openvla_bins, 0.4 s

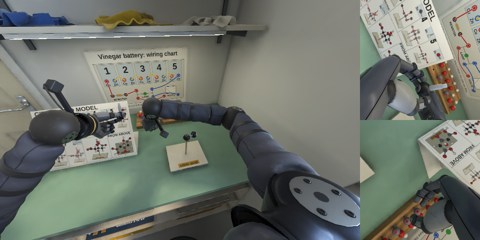R -117 23 640, 31 1 95, -82 50 27, 22, tips 15 29 124, 24 66 125, 6 66 125, -10 40 66, -21 39 60. L -236 -14 467, 53 -24 81, 76 -30 -58, 25, tips 15 -25 124, 25 -66 126, 6 -65 125, -10 -43 56, -22 -42 51. Base. Head -30 39. Camera 583, 0 -77 -63

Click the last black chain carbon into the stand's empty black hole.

145 139 137 60 166 184 59 128 128 128 128 128 128 128 128 128 128 128 128 128 128 128 141 140 137 148 112 167 27 128 128 128 128 128 128 128 128 128 128 128 128 128 128 128 128 128 128 128 128
